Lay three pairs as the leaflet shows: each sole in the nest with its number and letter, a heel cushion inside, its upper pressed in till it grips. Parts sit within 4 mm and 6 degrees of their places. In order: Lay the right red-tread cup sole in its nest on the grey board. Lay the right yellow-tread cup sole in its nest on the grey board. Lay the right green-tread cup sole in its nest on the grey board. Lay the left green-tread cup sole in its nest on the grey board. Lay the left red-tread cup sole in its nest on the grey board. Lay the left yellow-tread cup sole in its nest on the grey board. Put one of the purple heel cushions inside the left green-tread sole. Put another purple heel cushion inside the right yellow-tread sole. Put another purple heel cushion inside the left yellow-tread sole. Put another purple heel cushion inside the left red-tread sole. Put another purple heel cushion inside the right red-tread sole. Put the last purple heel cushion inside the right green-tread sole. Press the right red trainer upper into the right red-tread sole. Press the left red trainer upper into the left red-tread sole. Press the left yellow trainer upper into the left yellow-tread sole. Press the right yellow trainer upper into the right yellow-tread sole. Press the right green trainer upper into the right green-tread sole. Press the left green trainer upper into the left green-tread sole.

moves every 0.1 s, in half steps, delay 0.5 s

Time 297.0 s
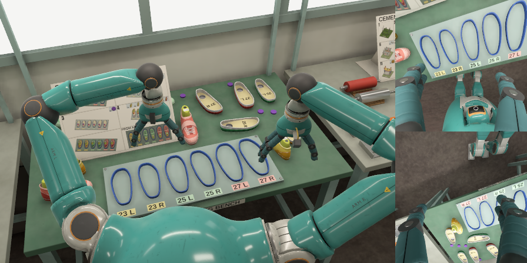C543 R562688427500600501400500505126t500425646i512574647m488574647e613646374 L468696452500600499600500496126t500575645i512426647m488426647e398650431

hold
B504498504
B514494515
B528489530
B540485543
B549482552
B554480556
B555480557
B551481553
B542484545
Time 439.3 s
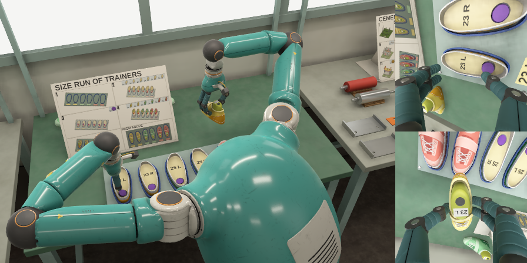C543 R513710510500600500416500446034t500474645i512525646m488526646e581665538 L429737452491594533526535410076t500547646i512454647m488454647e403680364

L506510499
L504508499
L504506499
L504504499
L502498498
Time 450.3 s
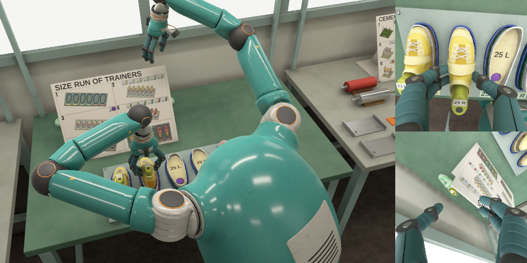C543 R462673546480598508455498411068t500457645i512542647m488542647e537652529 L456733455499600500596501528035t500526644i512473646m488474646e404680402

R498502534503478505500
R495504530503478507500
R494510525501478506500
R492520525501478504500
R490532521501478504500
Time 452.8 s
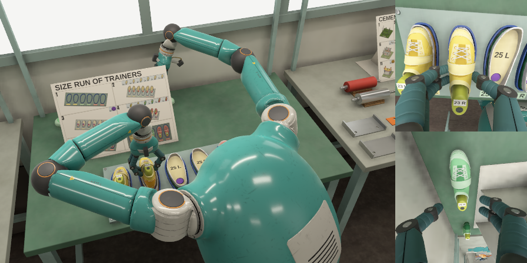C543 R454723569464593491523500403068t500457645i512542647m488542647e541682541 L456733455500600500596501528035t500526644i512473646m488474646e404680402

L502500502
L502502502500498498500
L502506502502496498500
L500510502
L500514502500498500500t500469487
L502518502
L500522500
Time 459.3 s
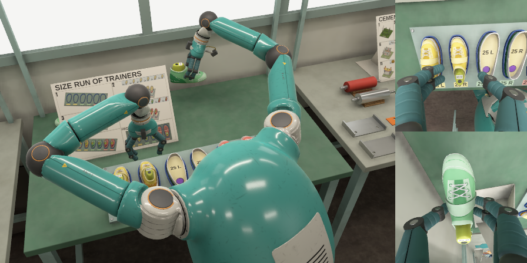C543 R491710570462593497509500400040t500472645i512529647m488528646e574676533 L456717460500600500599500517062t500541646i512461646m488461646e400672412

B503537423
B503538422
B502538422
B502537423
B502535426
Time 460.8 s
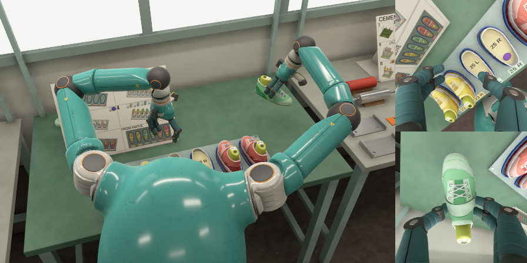C543 R574710533471593525435500424040t500472645i512529647m488528646e605676448 L471717482501600500581499441062t500541646i512461646m488461646e398672489

hold
hold
hold
hold
R496494497500504500500 L497494506500498500500t500503500i500497500m500497500
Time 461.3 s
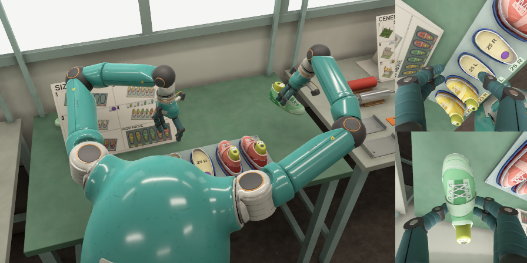C543 R583710522475593528426500433040t500472645i512529647m488528646e604676434 L474717484501600500573500431062t500541646i512461646m488461646e403672500

R491490492500512500500 L494484513500492500500
R476484484500528500500 L484462534498482502500t500502500
R462482475500546500500 L472440556495470503500
R447488467500564500500 L461424575495458503500e467456476
R438496461500576500500 L451416587493450505500e465440468
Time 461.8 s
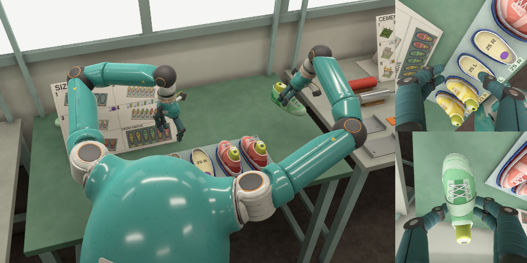C543 R584710522475593528426500433040t500472645i512529647m488528646e604676434 L475717484501600500572499431062t500541646i512461646m488461646e403672501

R434498459500580502500 L442412592491444505500e471438465
R434498459498582502500 L438412591491442503500e478436462
R432498458498584502500 L433410588494440501500e489444468
R432498460500586502500 L430408582494440501500e500452474
R435500463500582502500 L429420571492444501500e508456477
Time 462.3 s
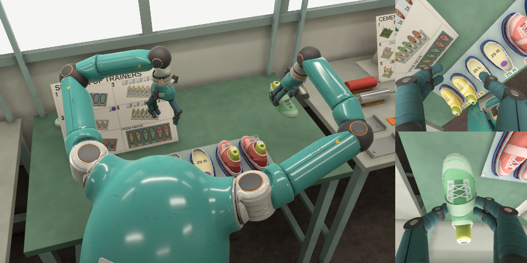C543 R576707517486593535407500462040t500472645i512529647m488528646e606673428 L469705496499600497586499449067t500543646i512458646m488459646e398666497

R441498466500574502500 L433434560492448501500e513448472
R443498466500572502500 L432448556494448499500e515444470
R439498463500578500500e441462551 L422462554494444499500e513456474
R434500461500584500500e428438543 L412480554492440497500e509474483
R432498460500588500500e422430532 L405494549492438497500e501490492
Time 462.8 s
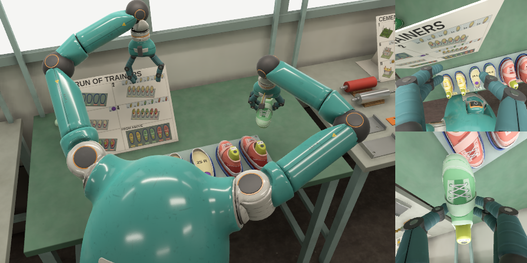C543 R558707505514593535407499538040t500472645i512529647m488528646e602667433 L451681520501599488600499501067t500543646i512458646m488459646e393651488

R433498462502588500500e424444528 L404500541493440495500e497498495
R437498463502584500500e435466528 L405500533495442495500e494500497
R439498463502580500500e445480525 L404502529495444495500e494506501
R439498463502582500500e450484522 L397510521495442493500e477514502
R436502461500584500500e455486517 L390522516495440493500
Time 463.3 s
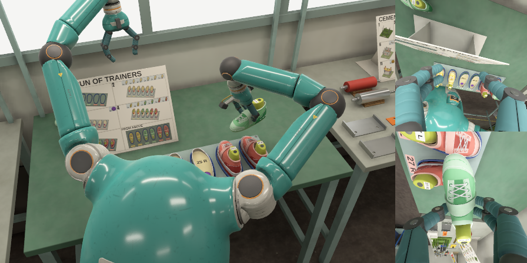C543 R542707495533593517456499590040t500472645i512529647m488528646e586657447 L431668535511598483586499552067t500543646i512458646m488459646e396639482

R434510461500586500500e461492514 L385544509497440491500e422534481
R436526461502586500500e473502514 L384566503497440491500e396546464
R440554461502582500500e485518520 L389580496499444492500e388560455
R445574462500574500500 L402588494499450494500e398572453
R458582473500558500500 L426592494501462494500e416570456
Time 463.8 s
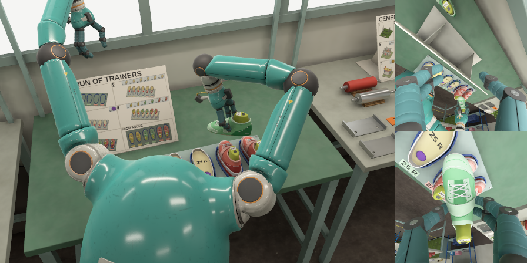C543 R525707484535593490534497594040t500472645i512529647m488528646e569648454 L404668544525596488545500590067t500543646i512458646m488459646e393641482

R473572481500540500500 L450592494503474496500e434560459
R488548490500520500500 L474592496e454550470
R496524497502508500500 L490590498500496500500e471538481
L498590500
R500500500500500500500 L502588500
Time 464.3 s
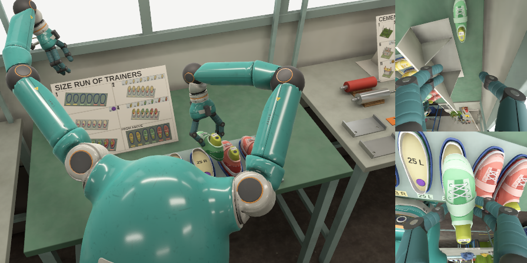C543 R507718473518593469590497544040t500472645i512529647m488528646e562650458 L374686544536593502492501600067t500543646i512458646m488459646e368655473

R500498500 L502578500
L500564500
L498540500
L500518500
L500506500
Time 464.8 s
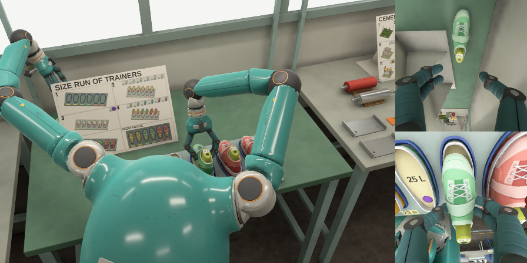C543 R503730470512593466597497526040t500472645i512529647m488528646e561654461 L367712543537593507480500598067t500543646i512458646m488459646e356668465

hold
hold
hold
R497498504
R497498508
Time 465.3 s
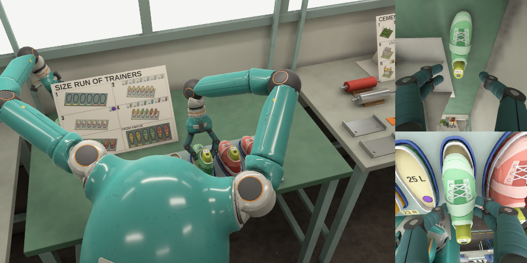C543 R503730470512593466597497526040t500472645i512529647m488528646e561654461 L367726543537593507480500598067t500543646i512458646m488459646e355670464

R497500508500500498500
R497502508
R497506506
R500512502
R500516500
R500520498
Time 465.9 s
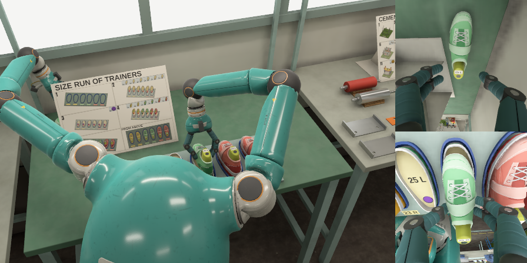C543 R503730471512593466597497526040t500472645i512529647m488528646e561654461 L367726543537593508480500598067t500543646i512458646m488459646e355670464

R500524498
R500524500
R500524500
R500522500
R500526500t500532487i500471489m500473490
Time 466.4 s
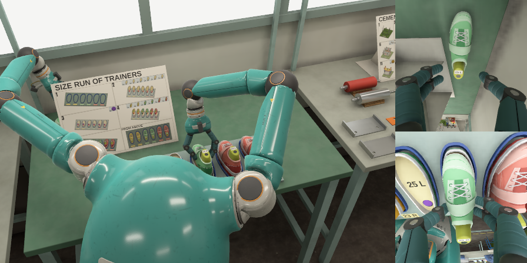C543 R502732472513593466597496526040t500472645i512529647m488528646e559655462 L367726543537593508480500598067t500543646i512458646m488459646e355670464

R502530500t500533486i500472491m500473491
hold
R502528500
R502524500
R502518500
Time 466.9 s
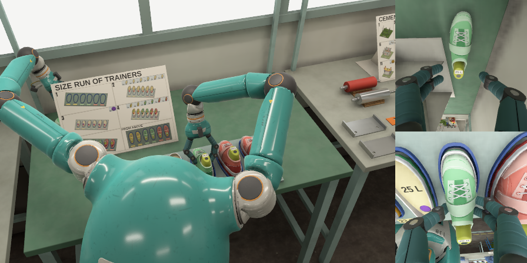C543 R502737472513593467597496526040t500472644i512529646m488528646e559658464 L367726543537593508480500598067t500543646i512458646m488459646e355670464

R502504500
R502492500
R502486502
R500484500
hold
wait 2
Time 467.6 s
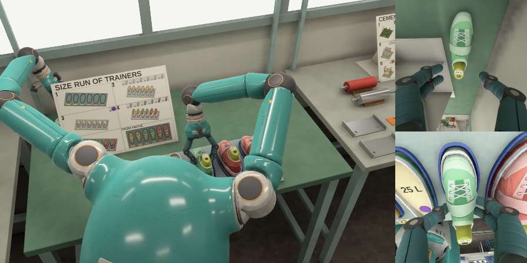C543 R502737472513593467597496526040t500473644i512530646m488529646e559658464 L367726543537593508480500598067t500543646i512458646m488459646e355670464

R500502500 L501504496
R500506500 L501510494
R498508498500498498500 L501524492
R498508498t500525491i500478494m500479494 L501538494
Rt500509498i500492499m500493499 L501552496
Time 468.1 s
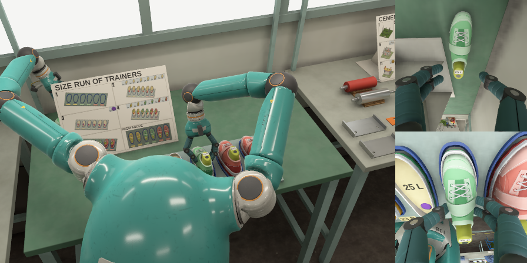C543 R502735472513593466597496526040t500473644i512530646m488529646e560657463 L367726543537593508480500598067t500543646i512458646m488459646e355670464

Rt500499500i500501500m500501500 L500560498
R500498500t500498500i500502500m500502500 L500556500
R500498500t500497500i500503500m500503500 L500544500t500496500i500504500m500504500
R500494500t500497500i500504500m500504500 L500528500t500488500i500512500m500512500
R500484500t500487501i500511500m500511500 L500514500t500488500i500512500
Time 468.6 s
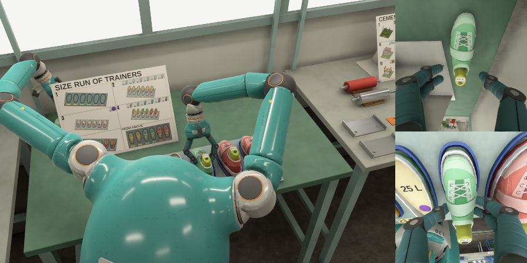C543 R502737471514593467596495527040t500472644i512530647m488529647e559658464 L367733542537593508480500598067t500543646i512458646m488459646e354671463

R502462500i500509500 Lt500488500i500512500m500512500
R506440499 Lt500488500i500512500m500511500
R519420493504500501500e524454465 Lt500494499i500503500m500503500
R535410484508500503500t500496500i500503500m500504500e543448448 Lt500482494i500513496m500511497
R560410471513500506500t500489500i500511500m500511500e573452429 L500496500t500470487i500523492m500520493
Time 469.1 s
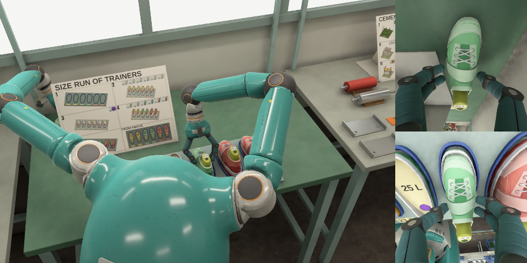C543 R502736471514593467596495527049t500468645i512534647m488533647e559658464 L367744541537593508480500598055t500536646i512464646m488465646e354673465

R585418464517500507500t500484500i500516500m500516500e596462409 L500490500t500467485i500526491m500524492
R601434456519500507500e610488399 L502472500t500466485i500529490m500527491
R606458451521498508500e617522396 L500452498
R608480451521498510500e611536385 L500434500
R603494454521500510500 L500422500
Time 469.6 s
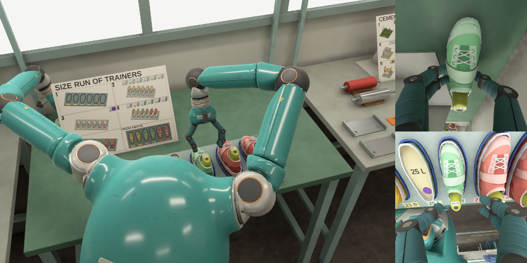C543 R508716469512595471596496526071t500456646i512543647m488543647e565648456 L367745541537593507480500598041t500529646i512470647m488472646e354673465

R586498462517500507500 L500418500
R566500470513500504500 L498418500
R539500482508500501500 L500418500
R520500491 L500418500
R507500497500500500500 L502418500
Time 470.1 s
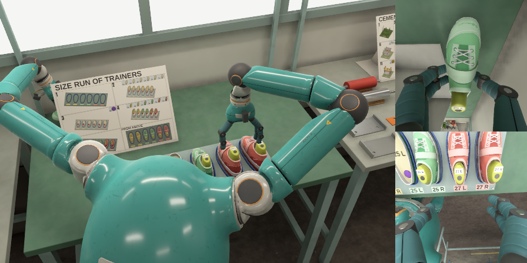C543 R536704457503600491596499527100t500441646i512558647m488558647e595648428 L367733541537593508480500598040t500528645i512470646m488472646e354672463

R502500500 L508418503
L525418506e523472520
L545418512e530466525
L568418517e537464531
L586420520e544464530
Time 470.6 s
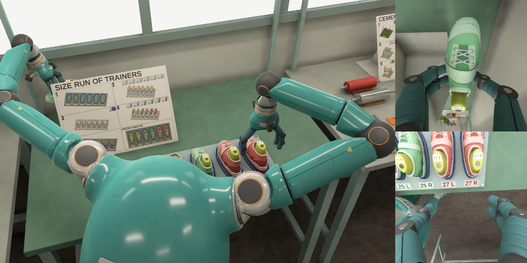C543 R548704451500600500596500527100t500441646i512558647m488558647e607656407 L367711541537593508480500598040t500528645i512470646m488472646e355669463

L600418521
L605420517
L605432514
L602448509
L597468502
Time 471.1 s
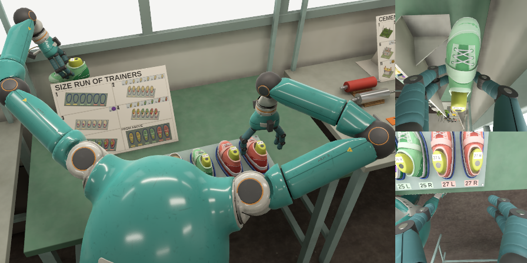C543 R548704452500600500596500527100t500441646i512558647m488558647e607656407 L379688545537593508480500598040t500528645i512470646m488472646e362662470

L594484497
L590494493500502500500e521486506
L587498490500506500500e521486506
L582498483500514498500e521490508
L579498479500524498500e525492510
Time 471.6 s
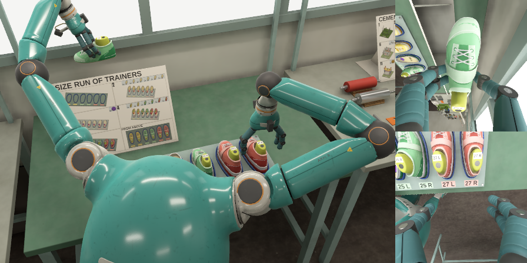C543 R548704452500600500596500527100t500441646i512558647m488558647e607656407 L407670549537593507480500598040t500528645i512470646m488472646e376652478

L575498474500532500500
L574498472500538500500
L568500467500542500500
L563500460500544500500
L560498455500544500500
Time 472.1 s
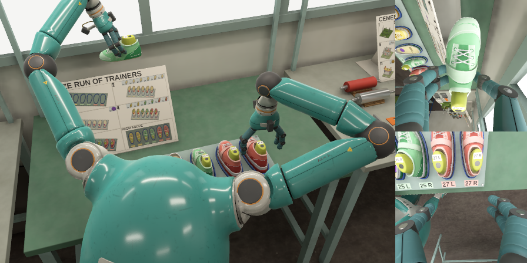C543 R548704452500600500596500527100t500441646i512558647m488558647e607656407 L431670546537593505487500599040t500528645i512470646m488472646e383648481

L559498449500544500500
L556500444500544500500
L552504442500544500500e520492503
L547514435500546500500e512494500
L544526430500544500500
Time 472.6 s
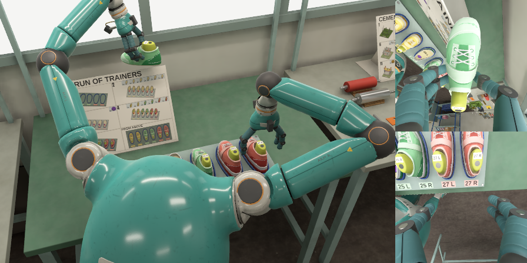C543 R548704452500600500596500527100t500441646i512558647m488558647e607656407 L450669537536593491525500597040t500528645i512470646m488472646e391647485

L541546426498544500500
L538562421498544500500
L534574417500544500500
L531578410500544500500
L528580405500540500500e501512508
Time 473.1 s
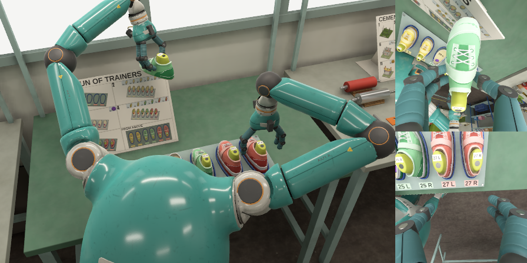C543 R548704452500600500596500527100t500441646i512558647m488558647e607656407 L465672520529593477563500578040t500528645i512470646m488472646e397645487

L525580401498534498500e503510507
L519580396498526498500t500468487m500528490e505510507
L515582397500518500500e509510510
L512580407500510500500e512510510
L509580422e512514512
